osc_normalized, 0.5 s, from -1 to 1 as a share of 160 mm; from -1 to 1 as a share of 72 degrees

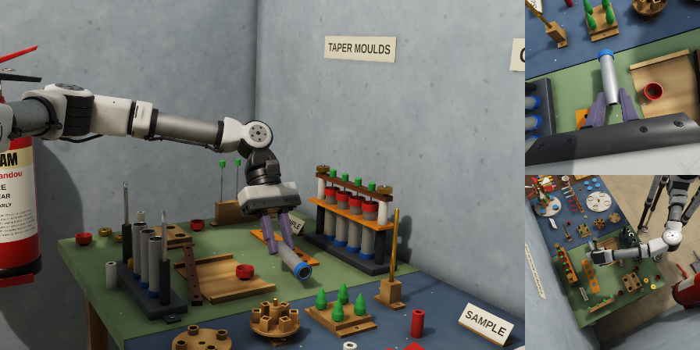R 754 -255 855, -32 -46 -82, -82 57 0, 25. Base. Camera -181 -710 1237, 86 46 -23, 48 -88 3

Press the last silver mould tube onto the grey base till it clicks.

[-0.105, 0.171, 0.302, 0.237, -0.161, 0.010, 1.00, 0.000, 0.000, 0.000]
